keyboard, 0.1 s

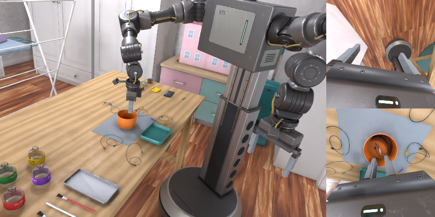R -84 600 1097, -1 100 0, -4 0 100, 22. L 376 443 592, 0 100 0, -59 0 81, 110. Base. Camera 693, 6 46 88, 99 -13 0

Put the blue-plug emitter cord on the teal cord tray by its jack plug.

R> a8 w5 q7
